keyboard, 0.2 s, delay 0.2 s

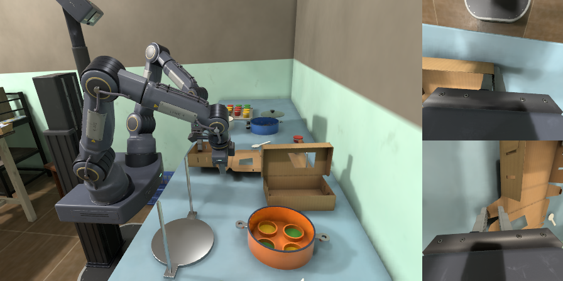R 17 411 756, 6 92 39, 13 -40 91, 21. L -74 425 980, -2 99 -14, 14 14 98, 2. Base. Camera 457, -2 38 93, 100 6 0

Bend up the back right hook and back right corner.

R> d2 r9 w13 k5 j1 x1 L> x2
